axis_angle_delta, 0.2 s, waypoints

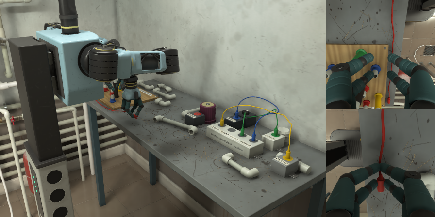R 339 99 913, 0 0 -100, 100 3 0, 0, tips 18 -6 127, 19 4 127, -19 12 131, -19 -12 131. L 367 337 978, 0 2 -100, -100 -1 0, 24, tips 19 20 131, 19 -20 131, -19 -20 131, -19 20 131. Base. Camera -322 -1155 1511, 51 77 -38, 83 -56 -2

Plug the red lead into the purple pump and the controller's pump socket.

right position: 0.0 -1.3 0.0; thumb: 0.0 2.3 -1.5; index: 0.0 -3.3 -2.8; middle: 0.0 -4.3 -3.5; ring: 0.0 4.3 -3.5
left position: -0.1 -0.4 0.0; index: 0.0 0.0 0.0; middle: 0.0 0.0 0.0; ring: 0.0 0.0 0.0
